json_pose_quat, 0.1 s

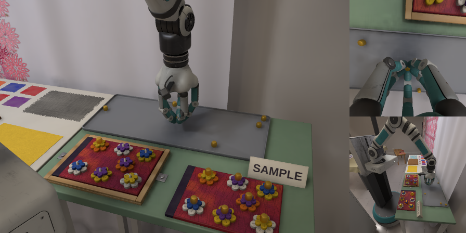R 600 100 47, 0 0 -100, 47 88 0, 9, tips 0 -13 146, 11 -4 146, 7 10 146, -7 10 146, -12 -4 147. Base. Camera 65 -366 491, 63 56 -53, 65 -76 -3
{"arm": {"position": [0.600, 0.100, 0.047], "rotation": [0.001, 0.241, 0.970, 0.001], "gripper": 0.009, "thumb": [0.000, -0.013, 0.146], "index": [0.011, -0.004, 0.146], "middle": [0.007, 0.010, 0.146], "ring": [-0.007, 0.010, 0.146], "little": [-0.012, -0.004, 0.147]}, "base": [0.000, 0.000, 0.000]}

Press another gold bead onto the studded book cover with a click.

{"arm": {"position": [0.561, 0.094, 0.068], "rotation": [-0.001, 0.241, 0.970, 0.000], "gripper": 0.000, "thumb": [0.000, -0.006, 0.142], "index": [-0.001, 0.000, 0.139], "middle": [0.001, 0.001, 0.139], "ring": [0.000, 0.000, 0.139], "little": [0.000, 0.000, 0.139]}}
